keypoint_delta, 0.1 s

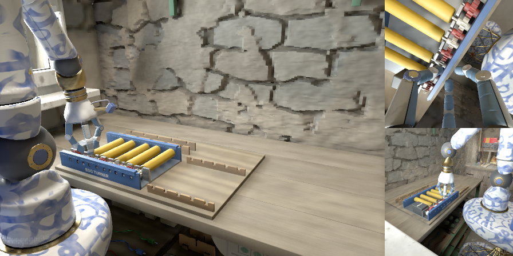R -314 328 818, 7 100 6, -52 9 -85, 27, tips 0 -22 147, 18 11 146, -19 11 146. Base. Camera 433, -1 32 95, 100 3 0

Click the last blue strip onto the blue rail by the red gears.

R506462510507499511492501487t500492500i508504500m492504500 B500500500
